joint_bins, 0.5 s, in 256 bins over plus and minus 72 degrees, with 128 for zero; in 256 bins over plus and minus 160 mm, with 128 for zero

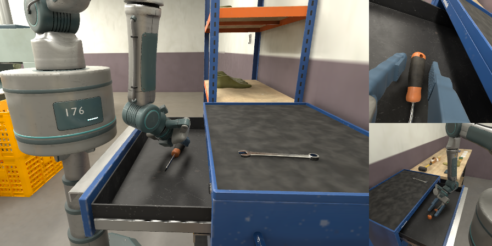R joints -11 70 117 91 54 -22, 364 270 892, -21 79 -58, 91 38 19, 48. Torso joints 385. Camera 906 -214 1194, -71 63 -31, 67 74 -1

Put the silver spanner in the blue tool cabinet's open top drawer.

128 106 128 101 131 177 129 128
